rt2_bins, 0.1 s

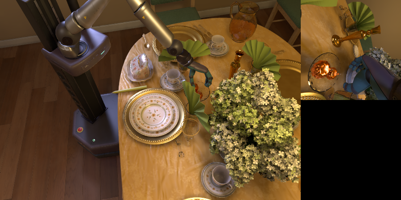R 666 246 153, 37 -38 -85, 71 71 0, 49, tips 15 14 125, 21 79 126, 4 78 125, -12 78 122, -27 81 109. Camera 940 -433 1080, -38 41 -83, 80 60 -7

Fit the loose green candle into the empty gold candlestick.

0 125 127 147 131 125 131 160 128 130 128 128 125 128 128 125 128 128 126 128 128 126 128
